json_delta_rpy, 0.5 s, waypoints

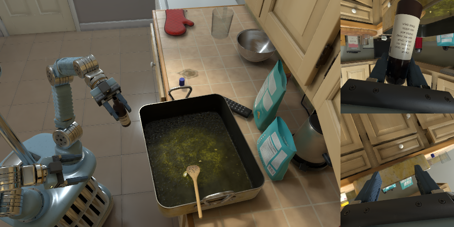R 419 -42 984, 48 72 -50, -72 65 24, 72. L 495 146 1120, 86 -38 -33, 45 87 18, 40. Camera 902 -344 1820, -27 60 -75, 91 42 0

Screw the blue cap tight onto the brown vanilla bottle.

{"right": {"position": {"x": -5.3, "y": 47.0, "z": 21.8}, "rotation": {"roll": 9.7, "pitch": -15.9, "yaw": 9.8}, "grip": 0.71}, "left": {"position": {"x": -50.8, "y": -41.5, "z": -44.2}, "rotation": {"roll": -10.8, "pitch": -0.3, "yaw": -7.8}, "grip": 0.02}}
